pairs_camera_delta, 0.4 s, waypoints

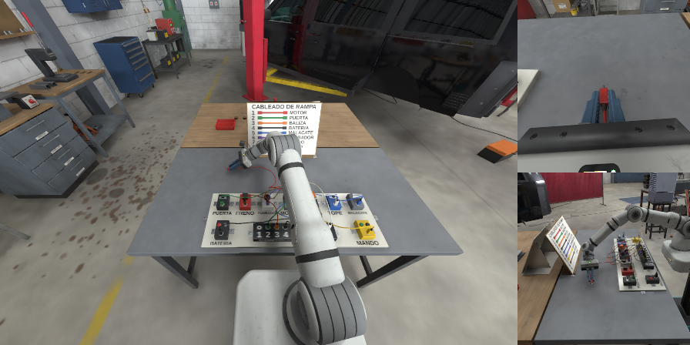R -156 -30 981, -82 49 30, -16 -70 69, 13. Base. Head 0 46. Camera 1561, 0 -70 -72

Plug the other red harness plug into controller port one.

position x=+61 y=-71 z=-135 rotation rx=+3.5 ry=+16.8 rz=-13.3 grip=-13 | base forward=+0 left=+0 turn_left=+0.0
